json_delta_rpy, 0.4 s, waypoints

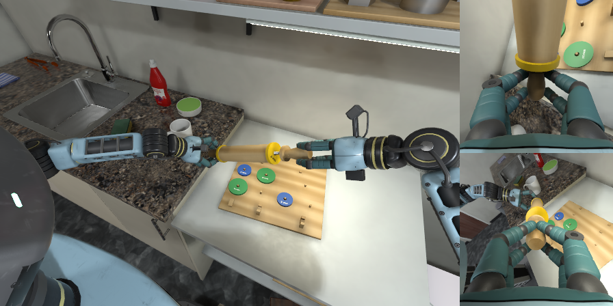R 477 -222 316, 24 80 -54, 75 -51 -42, 0, tips 19 -7 129, 19 8 130, -19 10 131, -19 -11 131. L 556 51 135, 60 -49 -63, -78 -19 -59, 17, tips 19 16 131, 19 -17 131, -19 -20 131, -19 19 131. Base. Camera 92 -195 705, 63 26 -74, 35 -94 -3

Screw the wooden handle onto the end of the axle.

{"right": {"position": {"x": 2.9, "y": 4.2, "z": -3.1}, "rotation": {"roll": -0.4, "pitch": 0.3, "yaw": 0.0}, "thumb": {"thumb_x": -0.8, "thumb_y": 6.0, "thumb_z": -3.1}, "index": {"index_x": 0.0, "index_y": -12.0, "index_z": -5.9}, "middle": {"middle_x": 0.0, "middle_y": -15.1, "middle_z": -7.2}, "ring": {"ring_x": 0.0, "ring_y": 15.3, "ring_z": -7.1}}, "left": {"position": {"x": -0.3, "y": 0.3, "z": 1.1}, "rotation": {"roll": -0.7, "pitch": 0.2, "yaw": 0.0}, "grip": 0.02, "thumb": {"thumb_x": 0.3, "thumb_y": -30.9, "thumb_z": -17.0}, "index": {"index_x": -1.0, "index_y": 42.1, "index_z": -29.1}, "middle": {"middle_x": 0.0, "middle_y": 47.0, "middle_z": -35.0}, "ring": {"ring_x": -1.0, "ring_y": -45.0, "ring_z": -33.0}}}
